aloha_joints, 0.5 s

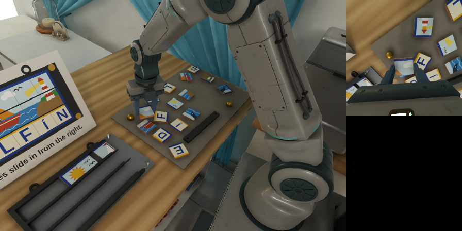R joints -4 31 -21 112 17 40 9, 519 -105 64, 1 0 -100, -59 -81 0, 49. Torso joints 474. Camera 189 395 626, 29 -66 -70, -87 -48 9
[-0.072, 0.544, -0.372, 1.946, 0.293, 0.696, 0.156, 0.44, 0.474]

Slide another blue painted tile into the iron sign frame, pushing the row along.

[-0.121, 0.569, -0.231, 1.926, 0.198, 0.661, -0.085, 0.37, 0.474]
